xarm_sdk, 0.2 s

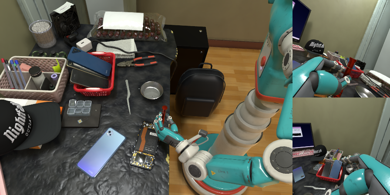R 422 -94 344, -5 79 -61, 99 10 5, 63, tips 10 -8 81, 14 69 82, 3 70 83, -8 70 80, -19 69 68. L 332 239 93, 38 -92 -6, -90 -35 -28, 6, tips 13 -26 81, 13 -43 84, 2 -41 83, -8 -38 80, -14 -26 40. Camera 300 585 632, 15 -59 -80, -96 -27 2
right.set_servo_cartesian([421.9, -94.4, 344.2, 175.0, -52.2, 99.8])
right.set_gripper_position(850)
right.move_thumb(9.8, -7.6, 81.3)
right.move_index(13.9, 69.4, 82.1)
right.move_middle(2.6, 69.8, 82.7)
right.move_ring(-8.3, 70.1, 80.3)
right.move_little(-18.6, 68.6, 67.6)
left.set_servo_cartesian([331.7, 238.5, 92.8, -103.0, -73.3, -145.4])
left.set_gripper_position(79)
left.move_thumb(13.0, -25.8, 81.1)
left.move_index(13.4, -42.6, 84.2)
left.move_middle(2.5, -40.6, 83.5)
left.move_ring(-8.5, -38.3, 80.4)
left.move_little(-14.3, -25.8, 39.8)

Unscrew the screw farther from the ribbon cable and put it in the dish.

right.set_servo_cartesian([422.3, -94.2, 344.1, 174.9, -52.2, 99.8])
left.set_servo_cartesian([332.3, 238.5, 93.9, -103.4, -73.4, -144.9])
left.set_gripper_position(0)
left.move_thumb(11.1, -39.0, 75.2)
left.move_index(13.1, -31.5, 80.8)
left.move_middle(2.8, -35.0, 81.1)
left.move_ring(-8.3, -37.6, 80.2)
left.move_little(-13.5, -25.9, 39.5)
